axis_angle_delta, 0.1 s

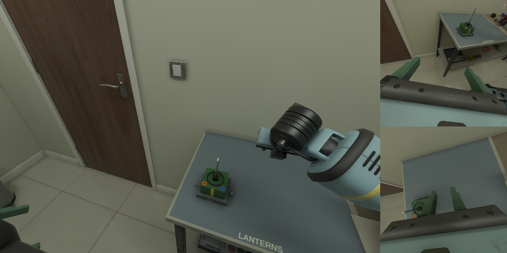R 600 -91 252, 60 -2 -80, -3 -100 1, 34. L 201 447 199, 76 -37 -53, -45 -89 -4, 110. Base. Camera 134 27 629, 77 25 -58, 31 -95 0

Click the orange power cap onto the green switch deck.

right position: 2.5 -1.2 2.5; rotation: 0.04 -0.13 -0.99 3.5
left position: 0.0 0.0 0.0
base: 0.0 0.0 0.0
